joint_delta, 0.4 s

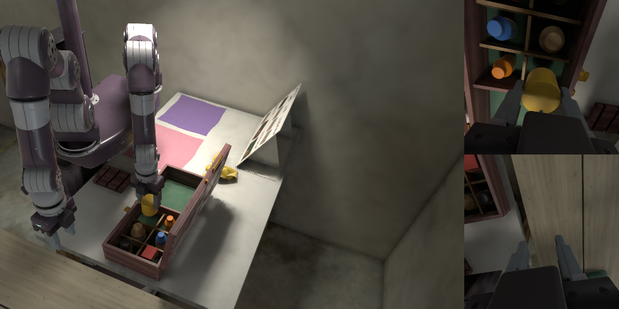R joints 63 13 22 126 -1 18 -63, 185 -436 243, 0 -1 -100, 1 -100 1, 42. L joints -59 39 32 88 0 20 -31, 265 -146 124, 1 -1 -100, -100 0 -1, 54. Torso joints 825. Base. Camera 718 -823 1060, -20 73 -66, 93 35 11

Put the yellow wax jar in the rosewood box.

L501528506483499483500493 B500500500
